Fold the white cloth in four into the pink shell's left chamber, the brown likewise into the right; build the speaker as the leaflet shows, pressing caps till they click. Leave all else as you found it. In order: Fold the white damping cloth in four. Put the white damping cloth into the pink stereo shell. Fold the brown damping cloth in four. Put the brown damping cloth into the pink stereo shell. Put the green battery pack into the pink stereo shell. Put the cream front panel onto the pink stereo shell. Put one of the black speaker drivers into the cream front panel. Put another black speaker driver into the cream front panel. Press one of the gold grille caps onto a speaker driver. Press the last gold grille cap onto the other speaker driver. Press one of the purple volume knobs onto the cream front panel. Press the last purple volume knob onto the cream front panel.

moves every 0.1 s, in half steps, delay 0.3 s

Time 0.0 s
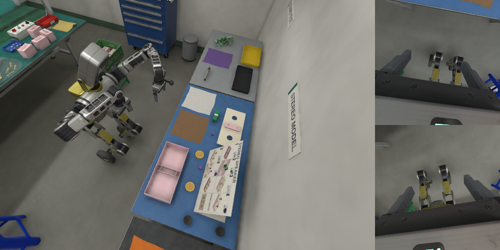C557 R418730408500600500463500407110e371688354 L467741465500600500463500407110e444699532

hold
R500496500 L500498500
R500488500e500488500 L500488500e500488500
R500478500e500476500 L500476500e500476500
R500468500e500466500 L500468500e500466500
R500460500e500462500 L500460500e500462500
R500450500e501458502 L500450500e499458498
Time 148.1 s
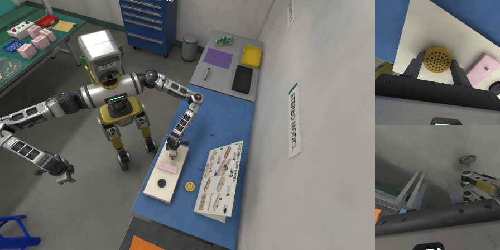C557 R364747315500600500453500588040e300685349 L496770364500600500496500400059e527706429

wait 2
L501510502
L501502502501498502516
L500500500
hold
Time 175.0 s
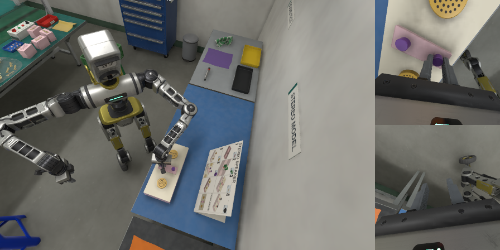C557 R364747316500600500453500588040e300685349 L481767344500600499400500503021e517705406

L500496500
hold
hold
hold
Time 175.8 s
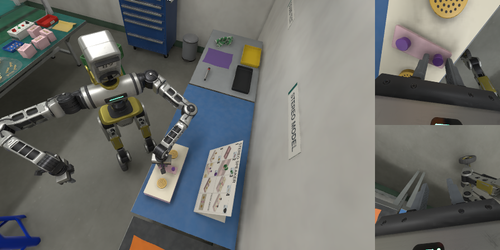C557 R364747315500600500453500588040e300685349 L481766344500600501400500503037e517704406

L443446561e512476510
L437456568e505480502
L443466561
L455474551
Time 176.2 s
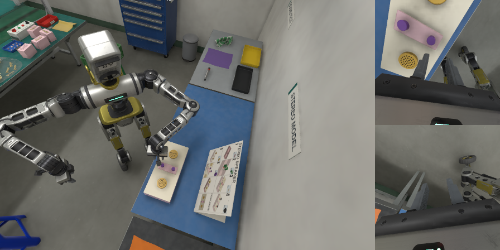C557 R364747315500600500453500588040e300685349 L474751351500600500400500503037e519699407

L472484529
hold
hold
hold
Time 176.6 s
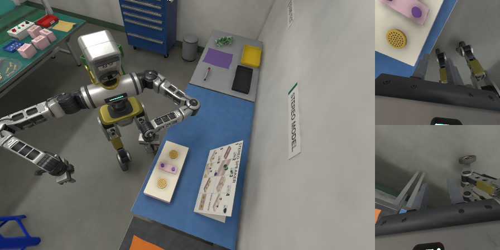C557 R364747315500600500453500588040e300685349 L462744364501600500400501503037e520696407

hold
hold
hold
hold
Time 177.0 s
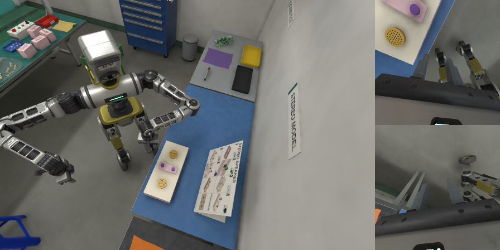C557 R364747315500600500453500588040e300685349 L462744364500600500400500503037e519695407

hold
hold
hold
hold
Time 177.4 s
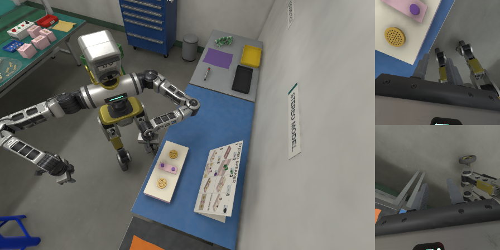C557 R364747315500600500453500588040e300685349 L462744364500600500400500503037e519696407

hold
hold
hold
hold
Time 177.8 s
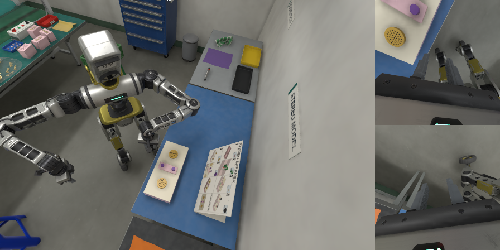C557 R364747315500600500453500588040e300685349 L462744364500600500400500503037e519696407

done
